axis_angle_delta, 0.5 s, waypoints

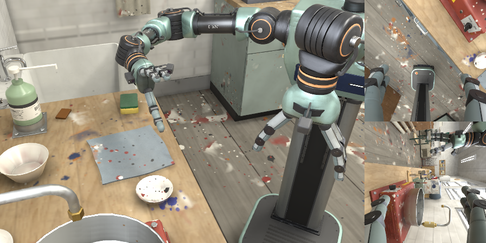R 565 -338 283, 62 77 -14, 9 10 99, 126, tips 0 -75 146, 12 74 147, -12 74 147. L 624 -13 294, -1 0 -100, 0 -100 0, 126, tips 0 75 145, 12 -74 147, -12 -74 147. Camera 1158 24 716, -73 -37 -57, -46 89 0

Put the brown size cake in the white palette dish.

right position: 7.0 -10.8 -2.4; rotation: 0.74 0.31 -0.60 52.1; thumb: 0.0 0.0 0.0; index: 0.0 0.0 0.0; middle: 0.0 0.0 0.0
left position: 0.0 0.0 0.0; rotation: -0.61 -0.79 0.01 0.1
